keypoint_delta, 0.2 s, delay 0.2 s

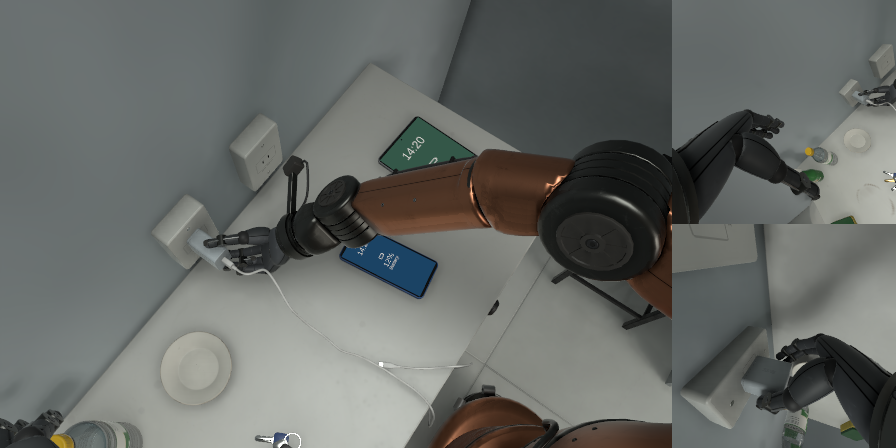R -159 730 240, -99 3 -11, 4 100 -8, 52, tips 11 3 105, 21 67 106, 6 68 106, -9 32 50. L -143 369 -25, 0 100 0, 81 0 -59, 81, tips 13 10 103, 18 -89 104, 3 -89 105, -11 -90 102. Camera 865, 1 93 36, 100 -1 0

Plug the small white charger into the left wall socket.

R503499501499487501500514499t501497499i499511499m499510499r500501506 L500500500
